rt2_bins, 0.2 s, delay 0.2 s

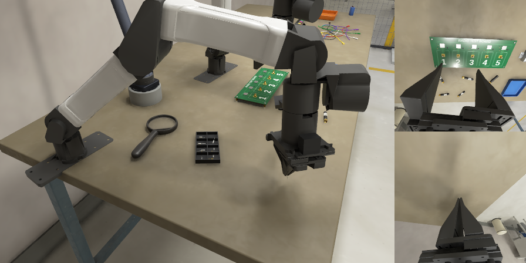R 499 -88 36, 17 -11 -98, 69 72 4, 2. L 265 241 107, -3 4 -100, -1 100 4, 75. Camera 633 -535 436, -51 64 -57, 79 62 -2

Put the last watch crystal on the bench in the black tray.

0 89 136 126 128 131 122 249 128 128 128 128 128 128 0
